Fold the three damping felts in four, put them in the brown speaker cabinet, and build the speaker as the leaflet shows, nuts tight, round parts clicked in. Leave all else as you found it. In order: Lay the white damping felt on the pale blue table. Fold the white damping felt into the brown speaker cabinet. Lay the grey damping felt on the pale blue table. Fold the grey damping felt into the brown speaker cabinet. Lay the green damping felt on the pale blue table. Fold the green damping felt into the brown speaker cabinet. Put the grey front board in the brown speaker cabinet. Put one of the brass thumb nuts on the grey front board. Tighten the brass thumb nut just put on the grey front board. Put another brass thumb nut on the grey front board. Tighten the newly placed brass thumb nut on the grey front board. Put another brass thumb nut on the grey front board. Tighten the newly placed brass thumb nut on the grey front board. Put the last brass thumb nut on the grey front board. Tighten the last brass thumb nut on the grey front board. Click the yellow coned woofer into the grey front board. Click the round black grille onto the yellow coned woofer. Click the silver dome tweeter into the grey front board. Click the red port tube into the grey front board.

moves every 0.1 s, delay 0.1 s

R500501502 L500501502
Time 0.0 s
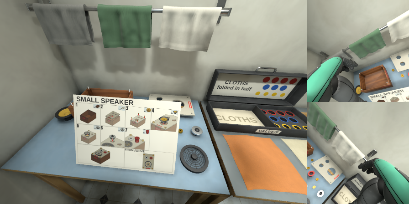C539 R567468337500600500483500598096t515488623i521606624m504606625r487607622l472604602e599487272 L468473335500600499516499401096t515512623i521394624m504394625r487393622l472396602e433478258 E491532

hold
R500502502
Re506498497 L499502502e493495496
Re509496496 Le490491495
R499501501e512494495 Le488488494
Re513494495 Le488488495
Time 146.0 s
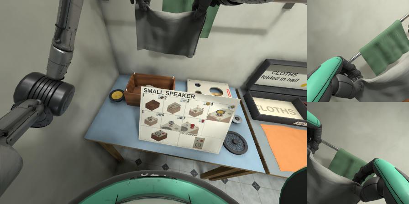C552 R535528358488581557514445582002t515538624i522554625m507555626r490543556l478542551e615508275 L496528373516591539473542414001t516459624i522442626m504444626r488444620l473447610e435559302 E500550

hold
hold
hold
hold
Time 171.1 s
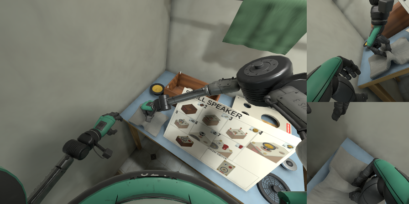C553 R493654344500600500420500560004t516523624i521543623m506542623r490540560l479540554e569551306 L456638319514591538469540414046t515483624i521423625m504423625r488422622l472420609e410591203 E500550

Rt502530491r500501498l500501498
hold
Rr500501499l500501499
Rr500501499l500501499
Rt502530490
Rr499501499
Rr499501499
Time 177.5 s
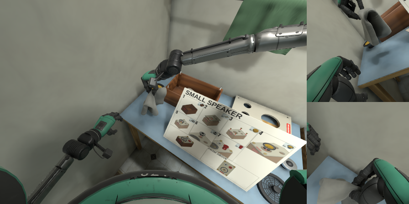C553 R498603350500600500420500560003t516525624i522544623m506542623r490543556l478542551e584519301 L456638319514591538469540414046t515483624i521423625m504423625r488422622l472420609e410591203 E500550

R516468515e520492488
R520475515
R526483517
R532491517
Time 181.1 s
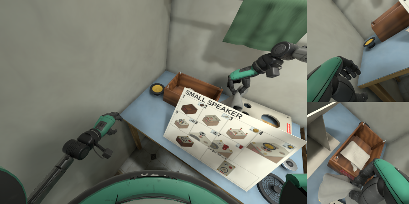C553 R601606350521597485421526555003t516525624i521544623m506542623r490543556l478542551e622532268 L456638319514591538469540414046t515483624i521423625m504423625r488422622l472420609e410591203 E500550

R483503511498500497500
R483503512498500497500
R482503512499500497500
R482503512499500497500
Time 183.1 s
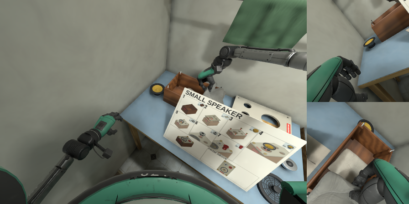C553 R576619368531593479424537553003t516525624i521544623m506542622r490543556l478542551e601536293 L456638319514591538469540414046t515483624i521423625m504423625r488422622l472420609e410591203 E500550

R499501500
hold
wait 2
R498502501
R497504501
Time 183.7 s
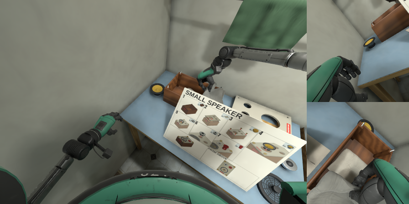C553 R575620368531593479424537553003t516525624i521544623m506542622r490543556l478542551e601537293 L456638319514591538469540414046t515483624i521423625m504423625r488422622l472420609e410591203 E500550

R495507502
R494509504
R493510505
R493511504
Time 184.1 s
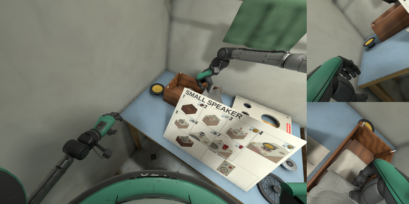C553 R574622369531593479424537553003t516525624i521544623m506542622r490543556l478542551e599538294 L456638319514591538469540414046t515483624i521423625m504423625r488422622l472420609e410591203 E500550

R493511504
R493510504
R493511504
R494511504
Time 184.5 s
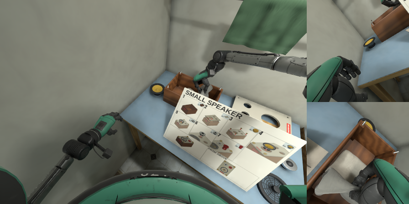C553 R572626371530593479424537553003t516525624i521544623m506542622r490543556l478542551e596541296 L456638319514591538469540414046t515483624i521423625m504423625r488422622l472420609e410591203 E500550

R493511504
R493511504
R494511504
R494512503501499501500e495505502
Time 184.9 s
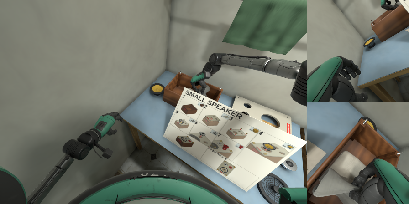C553 R569630372531593479424537553003t516525624i521544623m506542622r490543556l478542551e593544298 L456638319514591538469540414046t515483624i521423625m504423625r488422622l472420609e410591203 E500550

R494511504
R494511504
R494512504501500501500
R494512503
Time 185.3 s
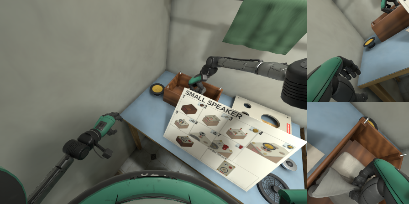C553 R568634374530593480423536553003t516525624i521544623m506542622r490543556l478542551e589546300 L456638319514591538469540414046t515483624i521423625m504423625r488422622l472420609e410591203 E500550

R495511503501500501500
R495511503502500502500
R494511504502500503500
R495511503503500504500
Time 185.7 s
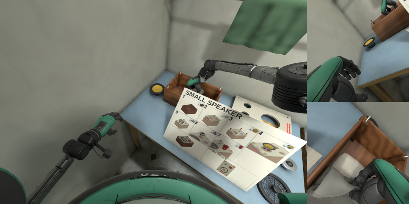C553 R565639375527594481422533553003t516525624i521544623m506542623r490543556l478542551e587550300 L456638319514591538469540414046t515483624i521423625m504423625r488422622l472420609e410591203 E500550

R495512503503500504500
R496510503503500504500
R496508502502500503500
R497506501501500502500
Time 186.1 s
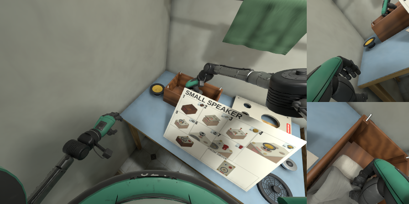C553 R563643376522596485421527555003t516525624i521544623m506542623r490543556l478542551e586554299 L456638319514591538469540414046t515483624i521423625m504423625r488422622l472420609e410591203 E500550

hold
hold
hold
hold
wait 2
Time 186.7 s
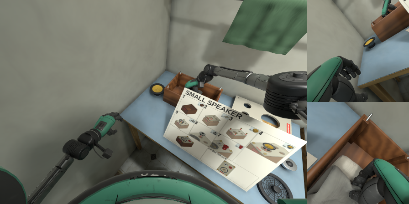C553 R563644377520597486420525555003t516525624i521544623m506542623r490543556l478542551e586555299 L456638319514591538469540414046t515483624i521423625m504423625r488422622l472420609e410591203 E500550

hold
R498501500
R497501501501500501500
R495500503
R495500504501500501500
R494500505501501501500
R494500505501501502500
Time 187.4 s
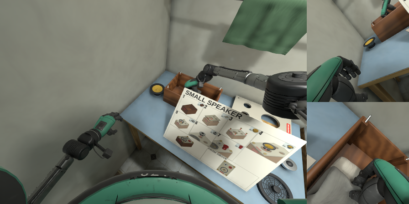C553 R562644378519597487420523555003t516525624i521544623m506542623r490543556l478542551e585555300 L456638319514591538469540414046t515483624i521423625m504423625r488422622l472420609e410591203 E500550

R495500505
R497500503
hold
hold
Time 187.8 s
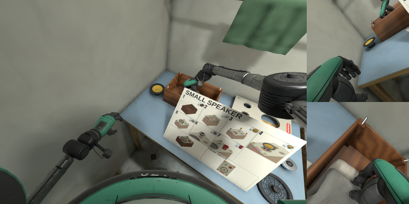C553 R560643379517598488420521556003t516525624i522544623m506542623r490543556l478542551e583556300 L456638319514591538469540414046t515483624i521423625m504423625r488422622l472420609e410591203 E500550

hold
R498501500501500500500t502528491i497490495m499492495
R498501501t501521494i500498499m500501498r499499502l500499501
R499500501t499506498i503518503m501519502r500499503l501499503
R499500501t498495500i501527502m501530502r500498508l501497506
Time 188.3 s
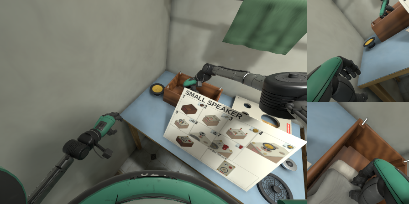C553 R560643380517598489420520556003t517526624i524545624m506543623r490543556l478542551e584556300 L456638319514591538469540414046t515483624i521423625m504423625r488422622l472420609e410591203 E500550

R498499501500499501500t498491501i500524501m500528502r500499505l501498507
Rt499489502i498517499m499516501
Rt500496500i499506499m500505500r500500502
R498500500501500500500t500499500r500500502l500500501
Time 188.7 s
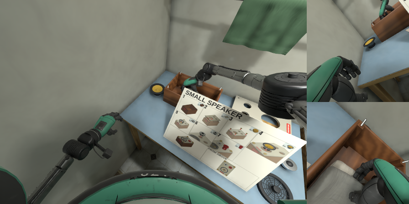C553 R560643380516598489419520555039t515520624i524573626m506575625r490541563l479539558e583556300 L456638319514591538469540414046t515483624i521423625m504423625r488422622l472420609e410591203 E500550

Rm500499500r500500502l500500501
hold
Rr500499501
Rr500499501
hold
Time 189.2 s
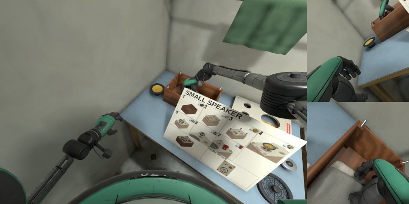C553 R559642380516598490419519556041t515519624i524574625m506574625r490540566l479539560e584555300 L456638319514591538469540414046t515483624i521423625m504423625r488422622l472420609e410591203 E500550

hold
R499498500
R498495500500500501500
R498491500501500502500
R497488501501500502500
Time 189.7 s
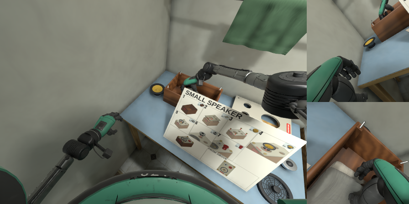C553 R559641380515598490419518556041t515519624i524574625m506574625r490540566l479539560e585555300 L456638319514591538469540414046t515483624i521423625m504423625r488422622l472420609e410591203 E500550

R497485501502500503500
R496484500
R498482498501501503500e516487495
R500479497501501503500
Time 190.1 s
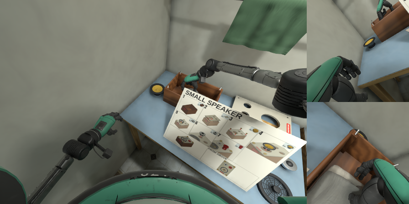C553 R558634380512599492418514556041t515519624i524574625m506574625r490540566l479539560e590552298 L456638319514591538469540414046t515483624i521423625m504423625r488422622l472420609e410591203 E500550

R505476494502502503500
R508474491502502503500
R510471489502503503500
R510470489502503503500
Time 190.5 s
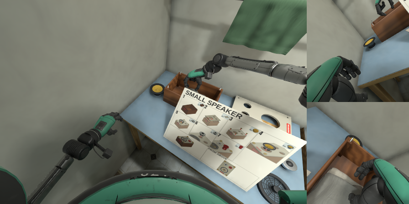C553 R561624377507600495419509559041t515519624i524574625m506574625r490540566l479539560e598545294 L456638319514591538469540414046t515483624i521423625m504423625r488422622l472420609e410591203 E500550

R511471489502503503500
R510471489502502503500e523487480
R510472490502502503500e520486481
R509474490501502503500
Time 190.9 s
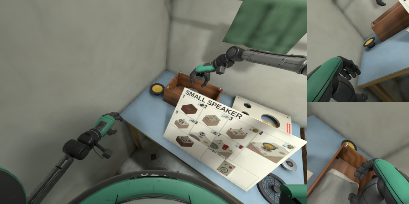C553 R565611373503600499421503562041t515519624i524574625m506574625r490540566l479539560e609538287 L456638319514591538469540414046t515483624i521423625m504423625r488422622l472420609e410590203 E500550

R507480493501502502500
R504488495
R501495498500501500500
hold
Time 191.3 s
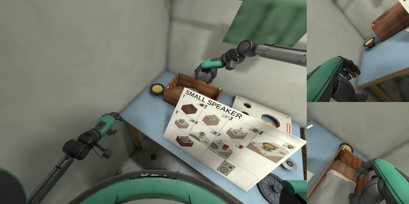C553 R568603370500600500423500564041t515519624i524574625m506574625r490540566l479539560e614535281 L456638319514591538469540414046t515483624i521423625m504423625r488422622l472420609e410591203 E500550

hold
hold
hold
R498496499500501501500t500497500i500503500m500503500 L502498503500499500500t500503500i500497500m500497500r500497500l500497500
R498490497502503502500t500494500i500506500m500506500 L505494506
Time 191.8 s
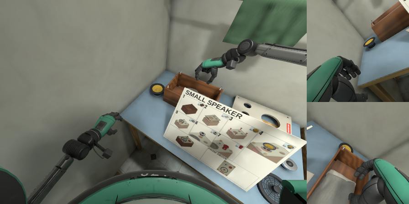C553 R568603370500600500423500564041t515519624i524575625m506574625r490540566l479539560e614534281 L456638319514592538469540414046t515483624i521423625m504423625r488422622l472420609e410591203 E500550

R498481495504507503500t500495500 L510488510500498500500i500497500
R498475492505509504500 L514483514500497499500
R497469490505511505500 L517479516500496499500
R496468490505511506500 L518478517500496500500
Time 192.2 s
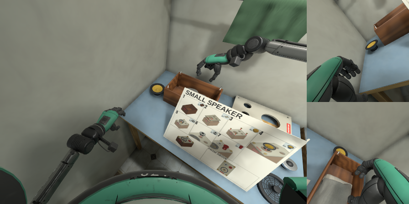C553 R568594367495600506430492571052t515514624i524580625m506580625r490540566l479539560e618532275 L461632323513591538472540413051t515486624i521420625m504420625r488420621l472418609e416595204 E500550

R495468490506511506500 L518476518500496500500
R495469490506511506500 L518476518501497500500
R494470491506511506500e510495476 L516473518501497500500e526514523
R493472492505510506500 L516471516501497500500e516511528
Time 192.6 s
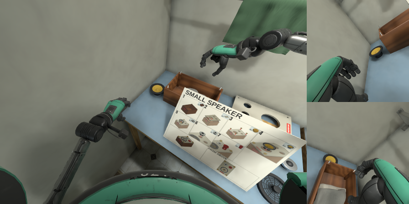C553 R566580363488598516444480580052t515514624i524580625m506580625r490540566l479539560e624531265 L469621331511591539476541412052t515486624i521420625m504420625r488420621l472418609e428602211 E500550

R491475493505509506500 L515467516501496500500e510509532
R490478494505509507500 L514466515501496499500e507508536
R490477495505509507500 L514465516501497499500e508507539
R490478494505509507500 L514465515501497500500e506505543
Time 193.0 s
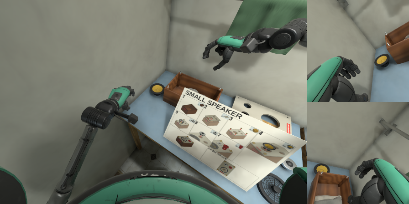C553 R563569361482595525457469585052t515514624i524580625m506580625r490540566l479539560e626529258 L476607337509591541481542411052t515486624i521420625m504420625r488420621l472418609e431606223 E500550

R489477494505509507500 L514463515501497500500e508502546
R489478494505509507500 L514464515501497500500e507498548
R489477494505509507500 L514464516501497499500e509496549
R490478494505509506500 L514465516501497499500e507491552
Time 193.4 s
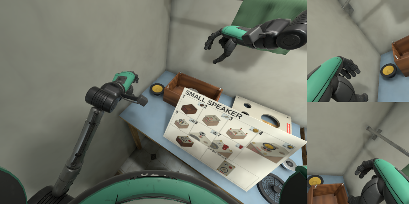C553 R560559358477591535472459587052t515514624i524580625m506580625r490540566l479539560e628530254 L482592343507590543485543411052t515486624i521420625m504420625r488420621l472418609e432607240 E500550

R490479494505508506500 L514466515501497499500e503487553
R490481495505507506500 L512468514501497500500e505485548
R492486496503506505500 L509476511501498500500e505486538
R494490498502504503500 L506485507e502488528
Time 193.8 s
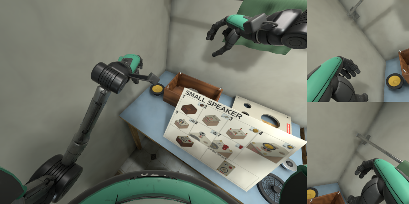C553 R556550356473586544486451586052t515514624i524580625m506580625r490540566l479539560e628530252 L488577349506589545489545411052t515486624i521420625m504420625r488420621l472418609e432602260 E500550

R496496499 L502494503e500492517
hold
R498501501500500500500 L498501501
hold
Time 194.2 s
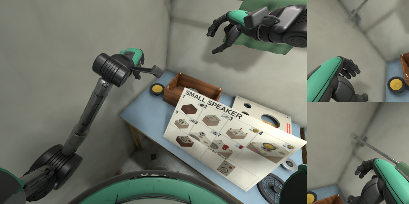C553 R555548355473585546489450586052t515514624i524580625m506580625r490540566l479539560e628530252 L489574350505589545489545411052t515486624i521420625m504420625r488420621l472418609e431599266 E500550

hold
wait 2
R497502501
R497503501
L499502500500499500500
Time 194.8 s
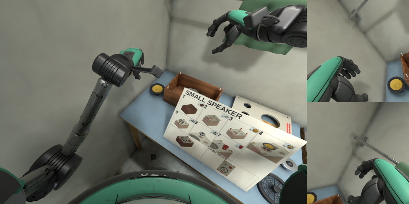C553 R555548355473585546489450586052t515514624i524580625m506580625r490540566l479539560e628530252 L489574351506589545489545411052t515486624i521420625m504420625r488420621l472418609e431599266 E500550

hold
hold
L498501501
B500500497
R498501501 B500500487
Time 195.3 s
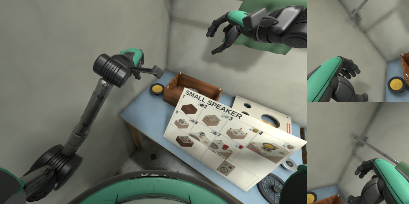C553 R555548355473585546489450586052t515514624i524580625m506580625r490540566l479539560e628530252 L489574350505589545490545411052t515486624i521420625m504420625r488420621l472418609e431599266 E500550

B501499473
B501498458
B501498446
B501498436
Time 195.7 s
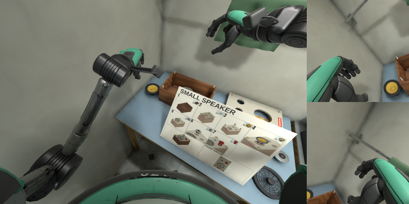C552 R555548356473585546489450586052t515514624i524580625m506580625r490540566l479539560e629529253 L489574351505589545490545411052t515486624i521420625m504420625r488420621l472418609e432599267 E500550

B502497429
B502497423
B500498422
L503501501 B500498423
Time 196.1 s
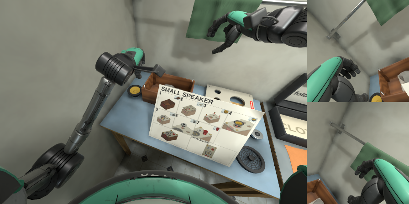C552 R557548357473585546489450586052t515514624i524580625m506580625r490540566l479539560e631529253 L491574352505589545490545411052t515486624i521420625m504420625r488420621l472418609e435598269 E500550

B500498427
B500498434
B500498445
B501498457
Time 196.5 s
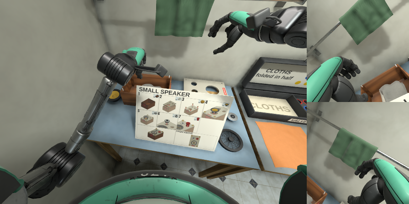C552 R557548357472584546489450586052t515514624i524580625m506580625r490540566l479539560e630530253 L491574352505589545490545411052t515486624i521420625m504420625r488420621l472418609e435598269 E500550

B501499471
B501500486
hold
hold
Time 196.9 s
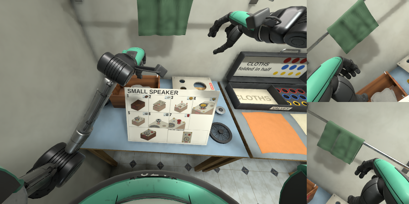C552 R557548356473585546489450586052t515514624i524580625m506580625r490540566l479539560e631530252 L491574351505589545490545411052t515486624i521420625m504420625r488420621l472418609e435598268 E500550

hold
hold
hold
R499498503 L500495504
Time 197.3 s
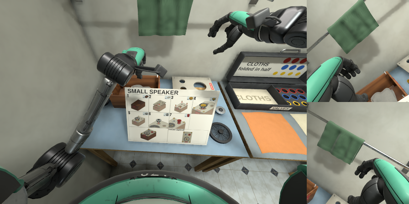C552 R557548356473585546489450586052t515514624i524580625m506580625r490540566l479539560e631530252 L491574351505589545490545411052t515486624i521420625m504420625r488420621l472418609e436598269 E500550

R497493506501501501500 L500487507
R494486509 L500475512500499499500e505488522
R492481512502502501500 L500467516e500478532
R491477514502502501500 L500460519501499499500e500472536
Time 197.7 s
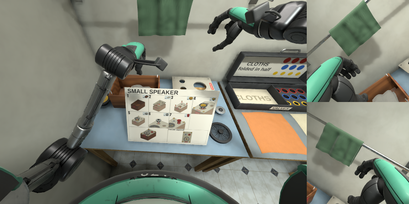C552 R556545358472584547490449586052t515514624i524580625m506580625r490540566l479539560e630528255 L491569354505589545491545411052t515486624i521420625m504420625r488420621l472418609e437595274 E500550

R491476515502502502500 L499458519e497467537
R490476515502502502500 L500457519501499500500e500466535
R490476515503503502500 L500457519501498500500e497461533
R490475515503503502500 L500456519e501462528
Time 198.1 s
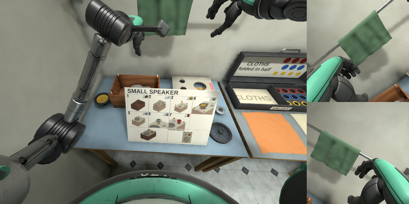C552 R552535363472582550493447584052t515514624i524580625m506580625r490540566l479539560e628524261 L491551361505589546492546412052t515486624i521420625m504420625r488420621l472418609e436582289 E500550

R491476515503502502500 L499457520501499499500e500461525
R491476515502502502500 L499457520e500460522
R491476515502502502500 L500457520501499499500e496458519
R490475515503502501500 L500456519501499499500e498457516
